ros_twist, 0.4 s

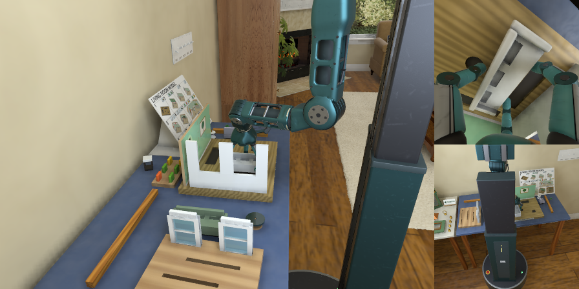R 324 -124 65, 1 -1 -100, -18 98 -1, 92, tips 0 -50 153, 49 28 152, -49 28 153. Base. Camera 13 805 631, 37 -82 -44, -92 -39 -5

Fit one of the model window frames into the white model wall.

twist: {linear: {x: 0.000, y: 0.000, z: 0.072}, angular: {x: 0.00, y: 0.00, z: 0.00}}
gripper: {position: 0.092}
thumb: {thumb_x: 0.000, thumb_y: 0.000, thumb_z: 0.000}
index: {index_x: 0.000, index_y: 0.000, index_z: 0.000}
middle: {middle_x: 0.000, middle_y: 0.000, middle_z: 0.000}
cmd_vel: {linear: {x: 0.000, y: 0.000}, angular: {z: 0.000}}
